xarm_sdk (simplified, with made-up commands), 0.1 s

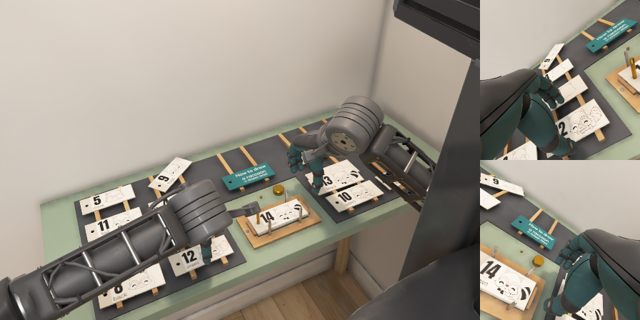R 537 -98 904, 2 0 -100, 100 10 2, 58, tips 15 10 125, 24 83 126, 7 83 125, -10 40 66. L 474 153 872, 2 1 -100, -99 -14 -2, 62, tips 15 -8 125, 24 -85 126, 7 -85 126, -10 -40 66. Base. Camera -22 193 1469, 75 -20 -63, -31 -95 -6
right.set_servo_cartesian([537.4, -98.1, 903.7, 178.9, 0.2, 95.6])
right.set_gripper_position(511)
right.move_thumb(15.2, 10.2, 124.6)
right.move_index(24.0, 83.1, 125.7)
right.move_middle(6.6, 82.8, 125.4)
right.move_ring(-9.9, 40.0, 66.4)
left.set_servo_cartesian([474.4, 152.9, 872.4, -178.6, 0.2, -82.2])
left.set_gripper_position(547)
left.move_thumb(14.9, -8.3, 124.9)
left.move_index(24.0, -85.1, 125.6)
left.move_middle(6.6, -85.1, 125.5)
left.move_ring(-9.7, -40.2, 65.7)
base.move(0.0, 0.0, 0.0)

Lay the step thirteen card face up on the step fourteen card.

right.set_servo_cartesian([554.7, -148.7, 897.8, 178.8, 0.0, 94.6])
right.set_gripper_position(514)
right.move_thumb(15.3, 10.0, 124.5)
right.move_index(24.0, 83.4, 125.7)
right.move_middle(6.6, 82.9, 125.3)
right.move_ring(-9.9, 40.0, 66.0)
left.set_servo_cartesian([474.5, 152.9, 872.7, -178.6, 0.2, -82.2])
left.set_gripper_position(552)
left.move_thumb(14.9, -7.8, 124.9)
left.move_index(24.0, -85.3, 125.7)
left.move_middle(6.6, -85.4, 125.6)
left.move_ring(-9.7, -40.2, 65.4)
base.move(0.0, 0.1, 0.0)
